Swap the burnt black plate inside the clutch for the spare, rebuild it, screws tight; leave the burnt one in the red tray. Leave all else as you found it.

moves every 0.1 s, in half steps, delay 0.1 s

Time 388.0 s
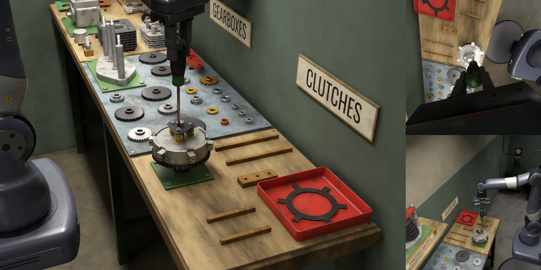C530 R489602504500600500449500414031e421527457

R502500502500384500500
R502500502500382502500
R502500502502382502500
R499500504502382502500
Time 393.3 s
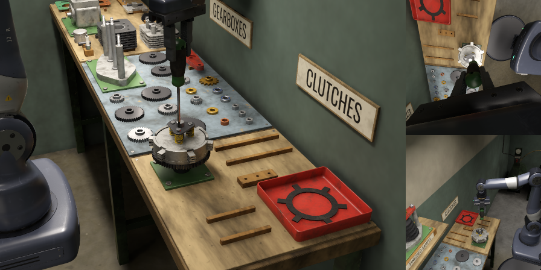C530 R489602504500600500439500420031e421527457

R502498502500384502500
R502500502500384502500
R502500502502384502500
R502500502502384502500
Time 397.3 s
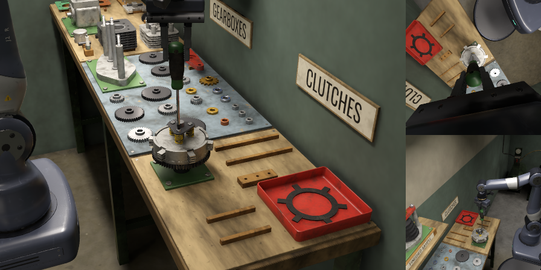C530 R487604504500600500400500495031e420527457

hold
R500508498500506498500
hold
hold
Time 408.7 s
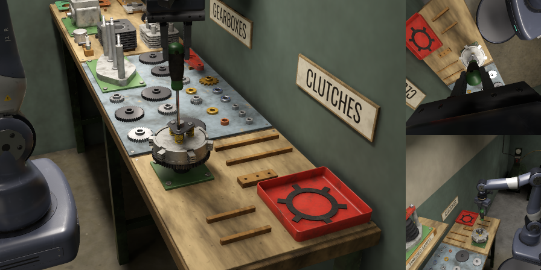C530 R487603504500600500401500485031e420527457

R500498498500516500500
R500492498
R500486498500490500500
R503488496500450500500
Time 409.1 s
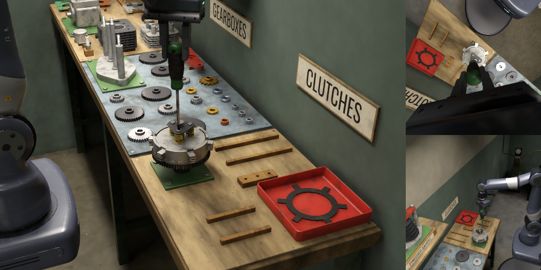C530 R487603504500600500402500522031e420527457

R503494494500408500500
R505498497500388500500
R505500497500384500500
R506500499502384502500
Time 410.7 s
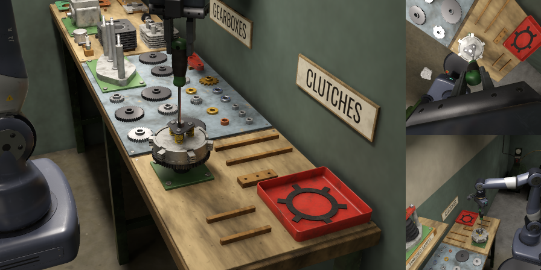C530 R489601506500600500599500486031e422527458

R494498499500384500500
R494500499500384502500
R494500499500384502500
R494498497502384500500
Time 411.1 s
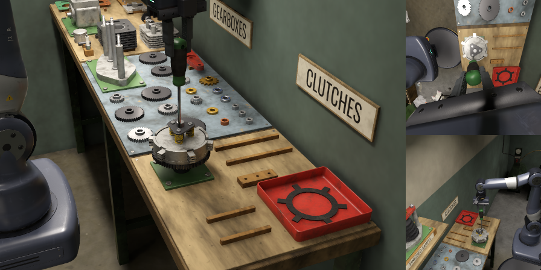C530 R488601506500600500573500568031e421527458

R495498495502390500500
R497498495500432500500
R498500498500476500500
hold
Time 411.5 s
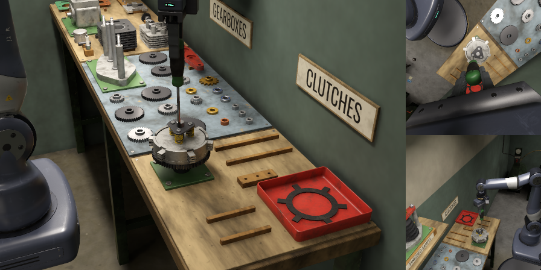C530 R487601506500600500509500600031e420527457

R500498498
R500498498500500500500
hold
R500504500
R500512500
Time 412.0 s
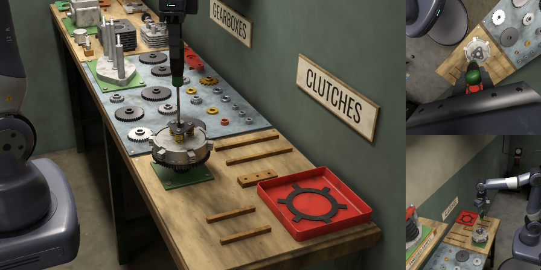C530 R487601506500600500507500600031e420527457

R500514500500526500500
R502508500500574500500
R504504501500606498500
R506504501500616498500
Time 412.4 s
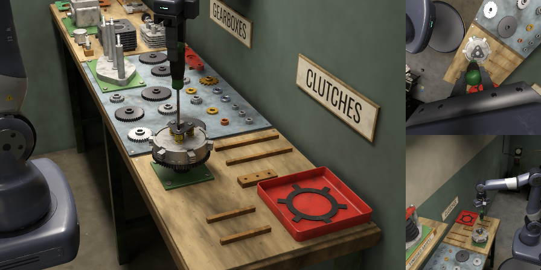C530 R487603506500600500532500595031e421527458

R506504499500618498500
R506504499500620498500
R507504497500620498500
R507504495500620498500
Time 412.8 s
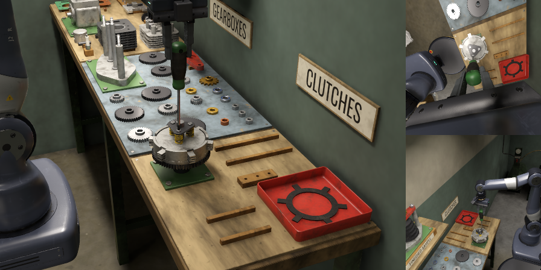C530 R488603506500600500597500525031e422527458

R505504495500620498500
R505504495498622498500
R503504492498620498500
R503504492500620498500
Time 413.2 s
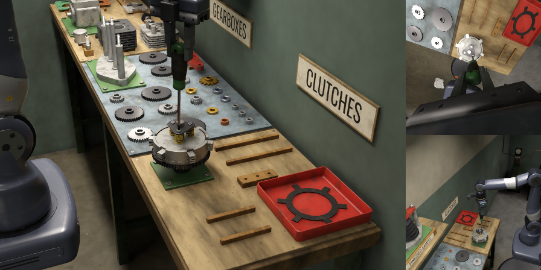C530 R489603505500600500586500450031e422527458

R501504492500620498500
R499504494498618498500
R497504493498620498500
R497504493498620498500
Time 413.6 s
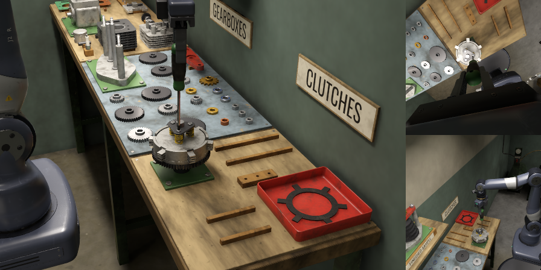C530 R489603504500600500515500401031e422527458

R497504493498620498500
R495504495498620498500
R494504497498622498500
R494504499498622500500
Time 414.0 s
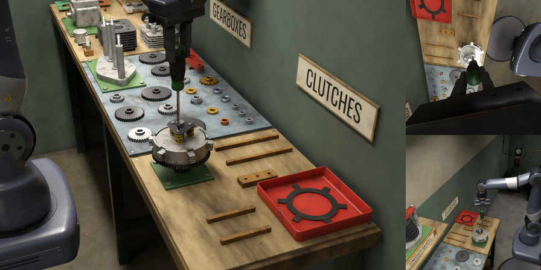C530 R488603504500600500425500434031e421527457

R496504499498622500500
R496504501498620500500
R496504499500596498500
R498504500500550500500
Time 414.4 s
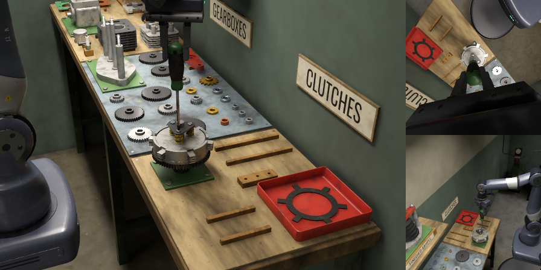C530 R487603504500600500400500505031e420527457

hold
hold
hold
R498504498500520500500
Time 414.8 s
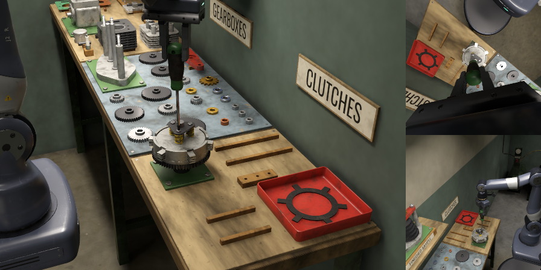C530 R487603504500600500403500525031e420527457

R498504500500536500500
R498504500500542500500
R500504500500540500500
R500504500500528500500
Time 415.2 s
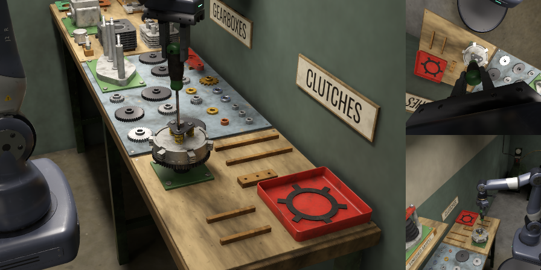C530 R487603504500600500411500545031e420527457

hold
hold
R500500498500500500500
R500496498500494500500
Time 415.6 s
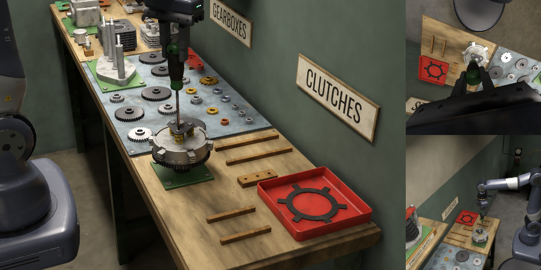C530 R487603504500600500414500551031e420527457

R500490498500494500500
R500484498500490500500
R501484496500458500500
R503486494500422500500
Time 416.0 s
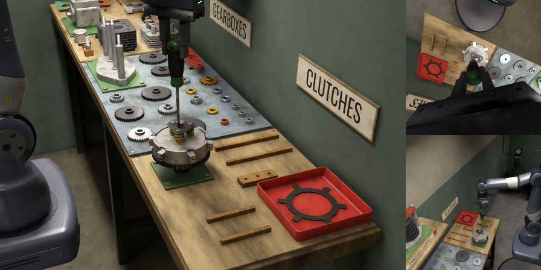C530 R487601504500600500410500543031e420527457

R505488497500406502500
R508490501500402502500
R513494508502402500500
R514496511502402500500
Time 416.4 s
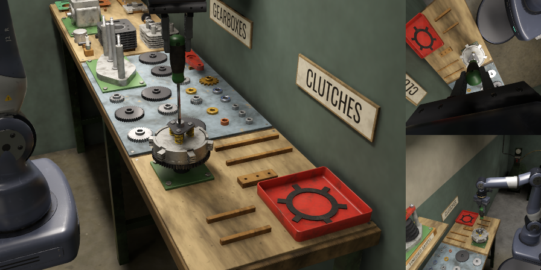C530 R488599504500600500403500474031e420527457

R518498513500404500500
R517500517500402500500
R519500520500402502500
R517498517500402502500
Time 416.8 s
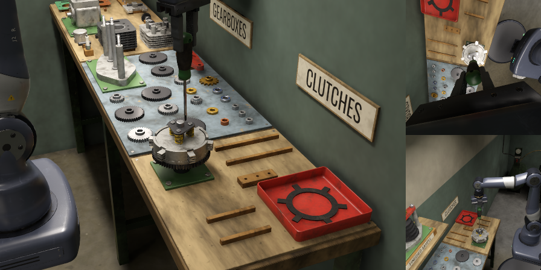C530 R492599508500600500438500421031e424527460

R515500517502404500500
R512502514502402500500
R507504509500402500500
R505506507500402500500
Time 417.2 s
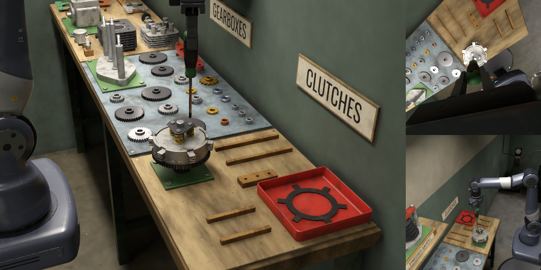C530 R495599512500600500517500401031e428528463

R501510504502402500500
R500510502502410502500
R500506500500444502500
R500502500500480500500
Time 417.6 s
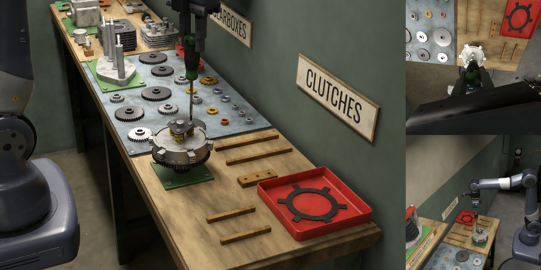C530 R496601513500600500575500434031e429529464

hold
hold
R498498498500500500500
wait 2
R498500498500502500500
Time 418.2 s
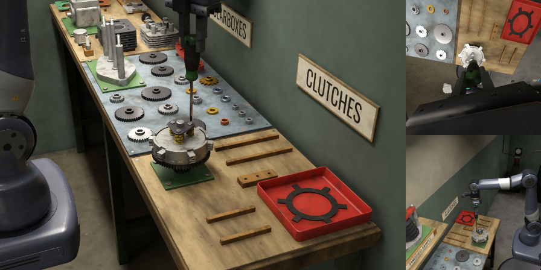C530 R496601513500600500577500437031e429529464

R496502497500506500500
R496508497500510500500
R498512498500512500500
R498510498500522500500
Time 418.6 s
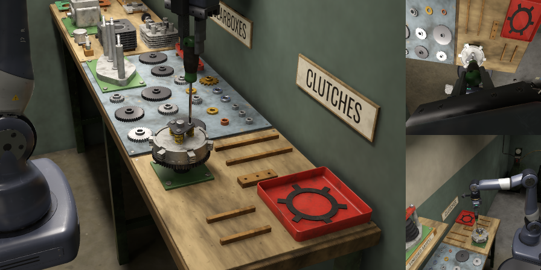C530 R495603513500600500574500433031e429529464

R498504498498534500500
R500504498498538500500
R501504496500540500500
R500498498500488500500
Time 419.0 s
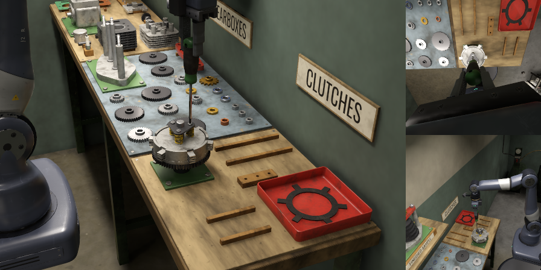C530 R495603513500600500558500419033e429529464

hold
hold
hold
hold
R500492498500494500505
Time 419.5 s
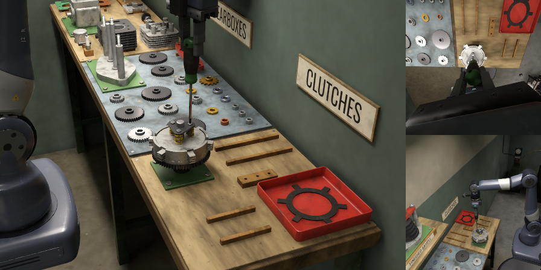C530 R495603513500600500565500424033e429529464

R499482496500484500500
R497476479500466500500
R495476459498450502500
R492488438495438505500
